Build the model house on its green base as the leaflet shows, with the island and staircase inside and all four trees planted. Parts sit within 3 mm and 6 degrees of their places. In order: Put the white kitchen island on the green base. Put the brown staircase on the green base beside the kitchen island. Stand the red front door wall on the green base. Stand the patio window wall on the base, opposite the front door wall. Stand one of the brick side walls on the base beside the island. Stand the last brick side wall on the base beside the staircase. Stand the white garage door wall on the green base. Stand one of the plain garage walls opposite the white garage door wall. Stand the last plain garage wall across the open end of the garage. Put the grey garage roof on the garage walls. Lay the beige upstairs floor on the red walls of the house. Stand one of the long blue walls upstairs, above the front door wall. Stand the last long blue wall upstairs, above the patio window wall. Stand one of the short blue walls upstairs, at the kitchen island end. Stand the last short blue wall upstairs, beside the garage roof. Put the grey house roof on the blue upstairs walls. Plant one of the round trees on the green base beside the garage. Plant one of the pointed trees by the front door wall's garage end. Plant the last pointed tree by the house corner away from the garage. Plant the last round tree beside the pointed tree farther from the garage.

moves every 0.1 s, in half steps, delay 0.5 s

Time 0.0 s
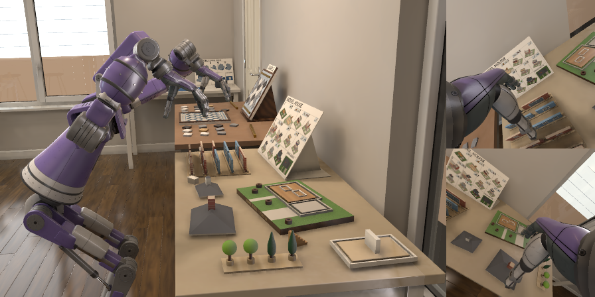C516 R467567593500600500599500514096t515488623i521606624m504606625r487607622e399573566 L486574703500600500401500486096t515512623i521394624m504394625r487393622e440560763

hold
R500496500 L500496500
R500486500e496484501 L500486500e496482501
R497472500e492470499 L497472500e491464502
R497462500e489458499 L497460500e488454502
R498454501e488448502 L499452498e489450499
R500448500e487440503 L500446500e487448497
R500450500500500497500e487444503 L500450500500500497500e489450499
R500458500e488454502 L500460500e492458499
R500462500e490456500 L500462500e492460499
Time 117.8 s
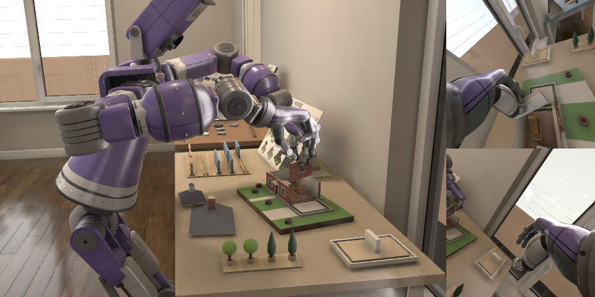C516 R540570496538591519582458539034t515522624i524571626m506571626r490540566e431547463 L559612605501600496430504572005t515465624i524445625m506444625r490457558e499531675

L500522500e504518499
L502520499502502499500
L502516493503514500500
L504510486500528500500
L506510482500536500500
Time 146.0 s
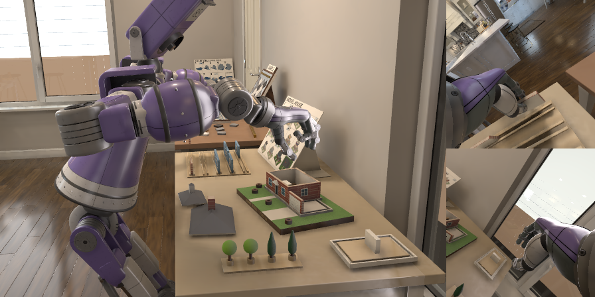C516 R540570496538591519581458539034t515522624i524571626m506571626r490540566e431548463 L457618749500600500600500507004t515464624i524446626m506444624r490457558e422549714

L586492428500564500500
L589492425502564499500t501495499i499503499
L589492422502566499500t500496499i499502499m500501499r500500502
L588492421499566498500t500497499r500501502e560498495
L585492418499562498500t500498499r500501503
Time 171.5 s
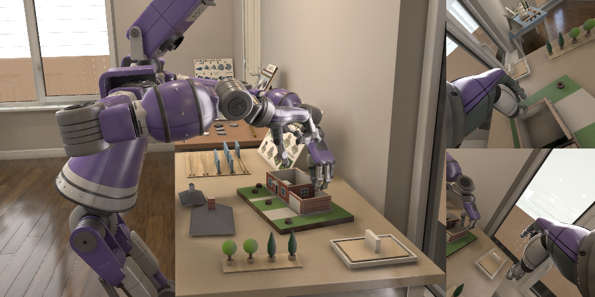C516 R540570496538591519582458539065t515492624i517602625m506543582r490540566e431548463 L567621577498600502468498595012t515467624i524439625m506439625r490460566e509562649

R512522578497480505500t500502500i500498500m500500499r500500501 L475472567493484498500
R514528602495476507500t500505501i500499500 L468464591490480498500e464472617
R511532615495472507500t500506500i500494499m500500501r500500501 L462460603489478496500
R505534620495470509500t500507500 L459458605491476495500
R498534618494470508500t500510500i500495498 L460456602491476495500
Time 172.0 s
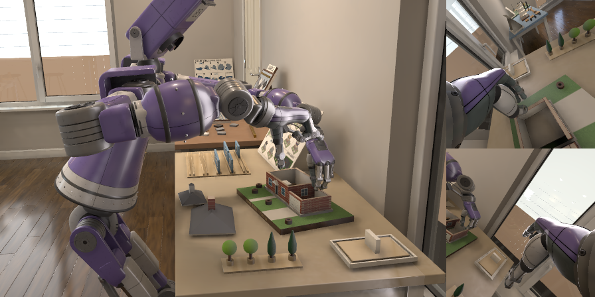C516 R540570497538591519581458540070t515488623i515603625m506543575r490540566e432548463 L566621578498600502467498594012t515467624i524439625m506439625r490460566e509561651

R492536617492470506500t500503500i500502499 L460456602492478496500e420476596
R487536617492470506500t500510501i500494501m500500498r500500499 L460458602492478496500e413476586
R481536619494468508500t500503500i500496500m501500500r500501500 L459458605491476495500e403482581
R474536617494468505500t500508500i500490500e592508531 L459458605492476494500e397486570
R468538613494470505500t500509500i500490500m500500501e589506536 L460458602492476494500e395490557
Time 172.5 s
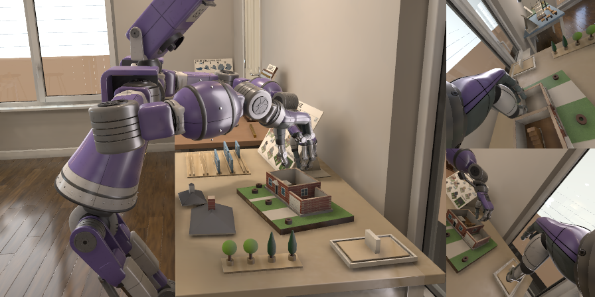C516 R542579528525594522570466562054t515498624i515591626m506543574r490540566e453547463 L556610604504600493448508585012t515467624i524439625m506439625r490460566e493554687

R463534610493472503500t500510500i500489500e588506545 L461456601492478494500e393490549
R456540611491472505500t500509500i500495500r500499500 L460460602493478495500e392492539
R453536607493472503500t500499500i500498500 L460458602494476492500e387494530
R449534606493472503500t500505499i500491499m500500498r500500498 L460456602495476491500
R444536602491472502500t500502500i500498500m500501500r500500499 L460460600494476492500
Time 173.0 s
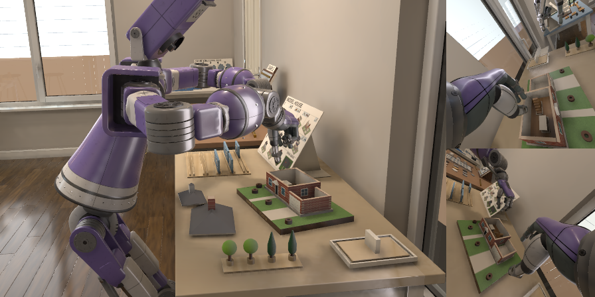C516 R537588557514597521553475581042t515507625i515585625m507543574r490541566e473549468 L546600630512598487433517572012t515467624i524439625m506439625r490460566e472550705

R440538600491472502500t500506499i500494499m500500499 L461460601494478492500
R435538597491474502500t500501500i500503500m500500501r500500501 L461458601495478491500
R432538597493474501500 L460458602497476493500
R428540595493474501500e553524609 L460458602498476491500e419510486
R425540592493476501500e544522614 L460460600497476490500
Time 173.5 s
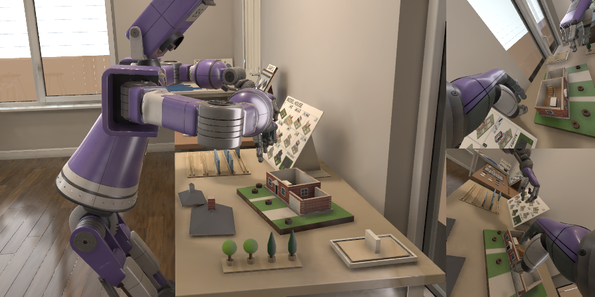C516 R523599590504599515527484595025t515518624i515572625m506543573r490540565e502553489 L534586660524596484419529552012t515467624i524439625m506439625r490460566e435547715

R424538587494476499500e530526613 L466466585498480491500
R421542587494476499500 L472472567498484494500
R427544578494480499500 L485484538499492496500
R430546572494480499500 L494492518
R446542554496484498500 L500498503500498500500
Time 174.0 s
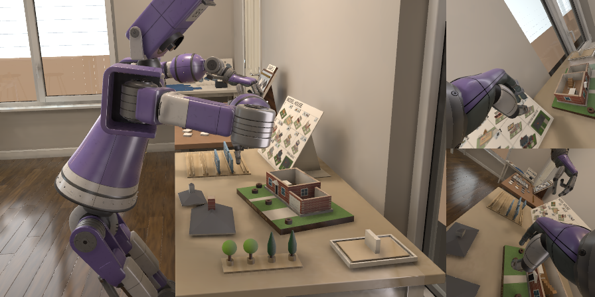C516 R506609614500600508505492600024t515520624i515574625m506543574r490540566e515559512 L525576686534593487413537534012t515467624i524439625m506439625r490460566e415548713

R465538533497490500500
R481526515
R492510506
R498502501502500499500 L500500500
hold
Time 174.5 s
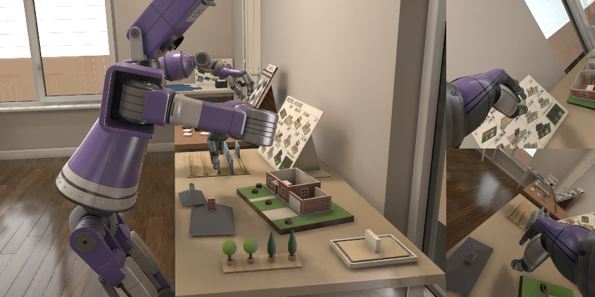C516 R486621636499600501484498599024t515520624i515574625m506543574r490540566e519567542 L519569701541591490412542523012t515467624i524439625m506439625r490460566e406550710

hold
hold
Lt500502500i500498501m500501500
Lt500511502i499487503m499506496
Lt500527502i496471502m499518476
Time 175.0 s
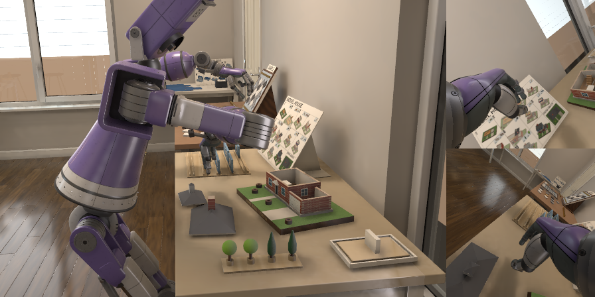C516 R480627641500600500479500598024t515520624i515574625m506543574r490540566e518571550 L519569701541591490412542522012t515467624i524439625m506439625r490460566e406549710

Lt500536500i493463499m500517460
Lt500532498i494469496m501509460
Lt500521496i494483495m501501477
Li497494498
Lm500499496
Lm500499497
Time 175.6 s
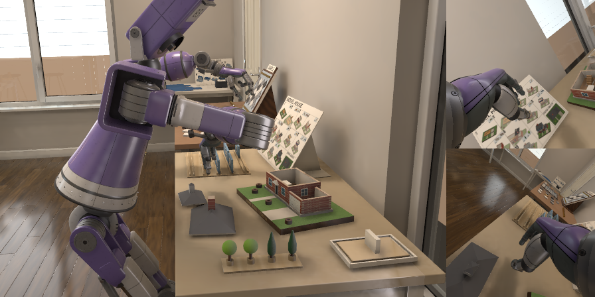C516 R480627641500600500479500598024t515520624i515574625m506543574r490540566e518571549 L519569701541591490412542522034t515484627i522418628m505453609r490460566e406549710

hold
Lm500500499
hold
hold
hold
hold
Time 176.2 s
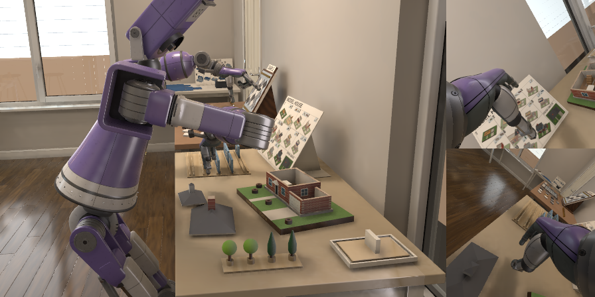C516 R480627641500600500479500598024t515520624i515574625m506543574r490540566e518571549 L519569701541591490412542522071t515512623i515394624m506456575r490460566e406549710

hold
R522492480500506500500 L490508485501518502500t500497501i500503501
R546482458503512500500 L478520466502536506500t500492502i500502501
R564474435506516501500e507474407 L468530448503550507500t500492501i500504501
R575468421507520502500e500470389 L464534439505562509500t500492501i500508501
R578466416507524502500e489470382 L461536436506566511500t500495500i500512501
R577466414508524501500e479472383 L458538436508566509500t500493500i500507499
R576462410507524499500 L457540434508568509500t500489500
R571464409507524499500 L459540433509568508500t500489500i500505499
R569464410507524499500 L459540433509566505500t500489500i500511500
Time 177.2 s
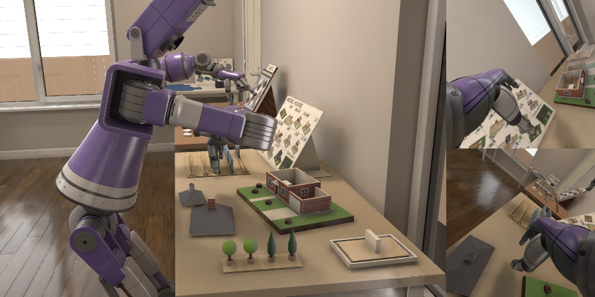C516 R491622630500600503489497599024t515520624i515574625m506543574r490540566e519567531 L513574692533592481421538548061t515504624i515400625m506457574r490460566e408551711

R567464405507526499500 L457542432509566505500t500497500i500505500
R563462403507526499500 L459542430511568504500t501486499i501515499m500500497r500500498
R560462400507526497500e429468416 L458544429511568504500t500498500i500502500m500500499r500500501
R555462399507526497500e425470427 L457544432511566501500t500498500i500505500m500500501r500500501
R550460397507528497500e419476432 L456544433512566498500t500499500i500504500m500500501r500500501
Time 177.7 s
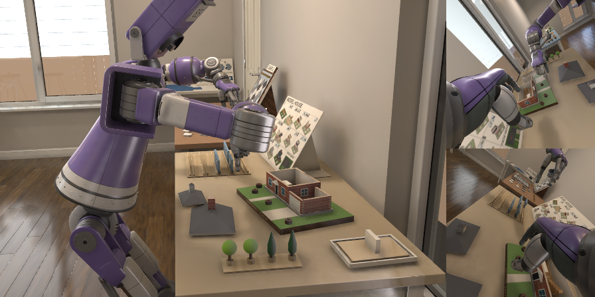C516 R512612606501599511512489599024t515520624i515574625m506543574r490540566e509559500 L501585674512596475463528588041t515491624i515413625m506457574r490460566e418550713

R545458397507528497500 L456544433510566497500t501486498i501516497m500500498r500500498
R541460395507528497500 L457544432507566497500t500498500i499501500m500500501r500500499
R537460393507528497500 L456546430509566495500m500500501r500500501e597498483
R533458391507528497500 L456550430508566494500r500500501e608496474
R527458390506528495500 L456552433506564492500
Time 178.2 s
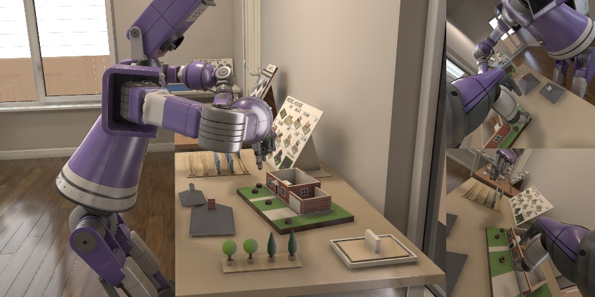C516 R527603582506598517533481592024t515520624i515574625m506543574r490540566e494553481 L490596657497598482517519597028t515483624i516423625m506457573r490460566e432548715

R519460390506528495500 L454554434506564492500i500499500
R513456389506528492500 L458556439504560492500
R510460389506528492500 L464558447502550493500
R503458387506530492500 L474552462501536494500
R496458387505530493500 L485540479499522496500
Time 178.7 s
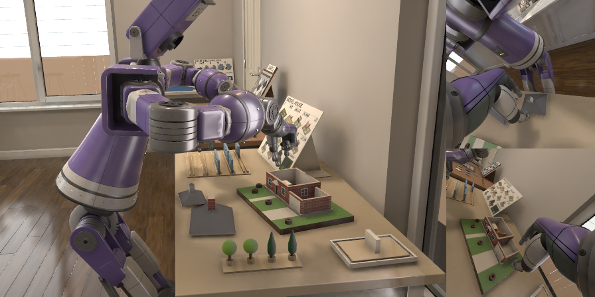C516 R539590550516596522558472577024t515520624i515574625m506543574r490540566e465549465 L477610637494600495576508564024t515481624i515426625m506457574r490460566e464549709

R491458391505528493500e428508500 L492522491
R490460395505526493500
R489470416503522495500
R489480439502516496500
R495488468500508497500
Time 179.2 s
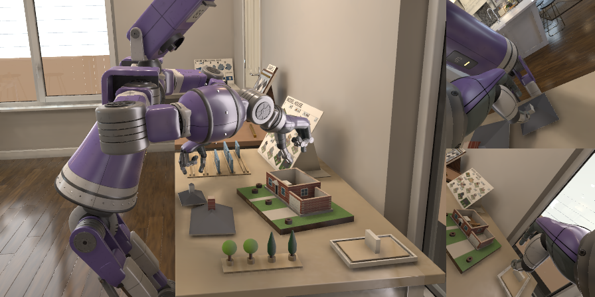C516 R542578520529593522574463557024t515520624i515574625m506543574r490540566e443547462 L468625623499600500597501524025t515481624i515426625m506457574r490460566e486557694

hold
hold
hold
hold
L499512498
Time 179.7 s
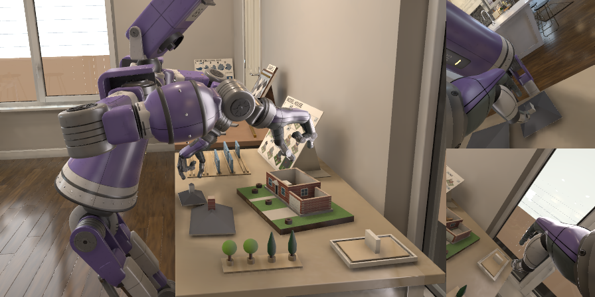C516 R540570498538591519581458540024t515520624i515574625m506543574r490540566e432548463 L467627622500600500598500522025t515481624i515426625m506457574r490460566e486557693

L499526498
R500500500 L499536498
L499542498
L500534500
L500522500
L500510500
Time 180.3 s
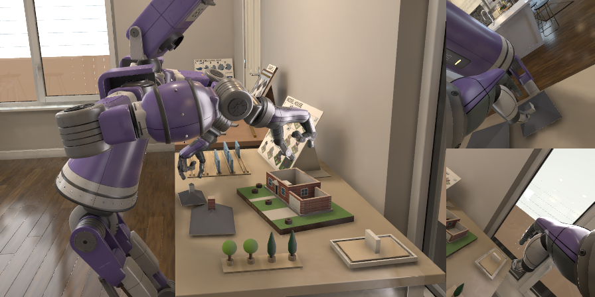C516 R540570496538591519581458540024t515520624i515574625m506543574r490540566e431548463 L467628622500600500598500522025t515481624i515426625m506457574r490460566e486557693

hold
hold
Lt500497500i500503500
Lt500495500i500505500
Lt500495500i500505500
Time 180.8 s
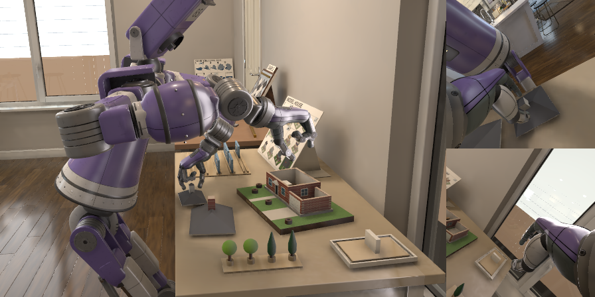C516 R540570496538591519581458540024t515520624i515574625m506543574r490540566e431548463 L467637622500600500598500522025t515481624i515426625m506457574r490460566e487563692

Lt500495500i500505500
Lt500496500i500505500
Lt500496500i500505500
Lt500496500i500505500
Lt500496500i500506500
Lt500496500i500506500
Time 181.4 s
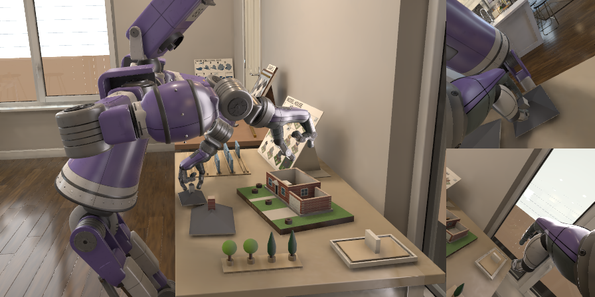C516 R540570496538591519581458540024t515520624i515574625m506543574r490540566e431548463 L467637622500600500598500522017t515476624i515431626m506457574r490460566e487563692

Lt500496500i501506500
Lt500495500i500501500
Lt500496499i501505498
Lt500492498i501509497m500500498r500500498
Lt501489496i502513495m500500497r500500497
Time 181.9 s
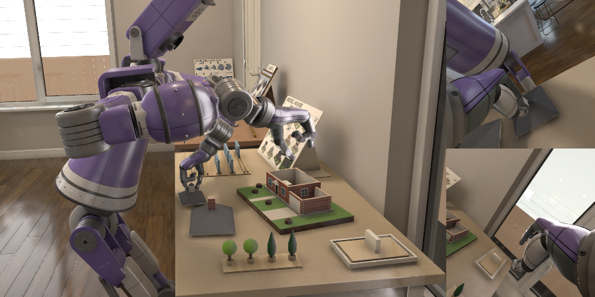C516 R540570496538591519581458540024t515520624i515574625m506543574r490540566e431548463 L467637622500600500598500522008t515470624i515438626m506457574r490460566e487563692

Li502512496m500500497r500500497
Lt501488496i502513496m500500497r500500497
Lm500500497r500500497
Lm500500497r500500497
hold
L500498500i502512496m500500497r500499497
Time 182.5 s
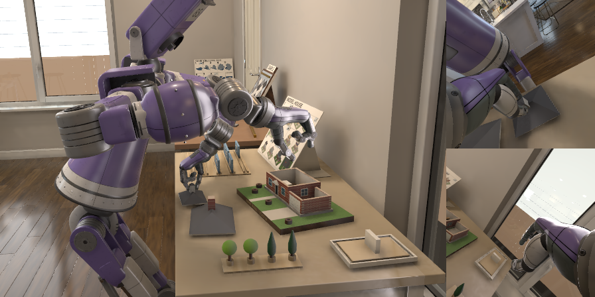C516 R540570496538591519581458540024t515520624i515574625m506543574r490540566e431548463 L467637622500600500598500522005t515469624i516441625m506456572r490460564e487563692

L500492500e506490498
L500482500
L500468500m500500497r500499498
L500456500
L500454500
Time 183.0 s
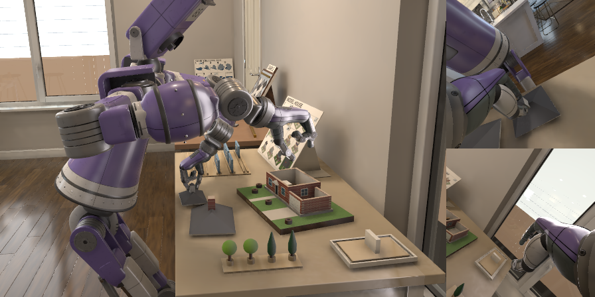C516 R540570496538591519581458540024t515520624i515574625m506543574r490540566e431548463 L467637622500600500598500522005t515469624i516441626m506456568r490460560e487563692

R500500500 L500458500m500499498r500499499
L500474500
hold
hold
hold
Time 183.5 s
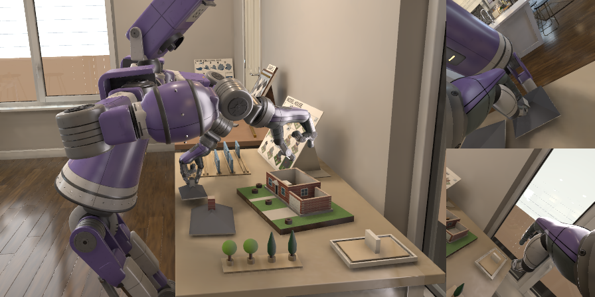C516 R540570496538591519581458540024t515520624i515574625m506543574r490540566e431549463 L467630622500600500598500522005t515469624i516441626m506456564r490458556e487559693

hold
L524480491500490500500
L550462480500476500500
L580460468500460500500e506470498
L604464460500446500500e511474491
L614468456500442500500e514480489
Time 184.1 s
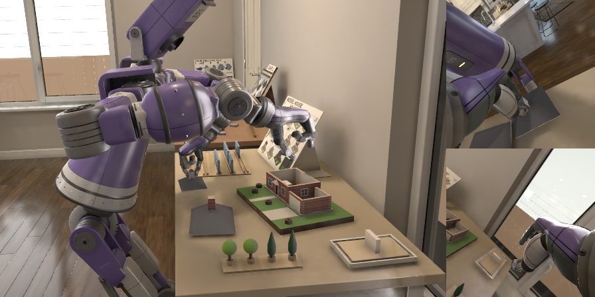C516 R540570496538591519581458540024t515520624i515574625m506543574r490540566e431549463 L467624622500600500598500522006t515469624i516441626m507455563r490457555e486556694

L617472457500440500500e517488483
L617476457499440498500e519492479
L618480455499440498500e523492474
L618482455499440498500e526490469
L617486454499440498500e528490464
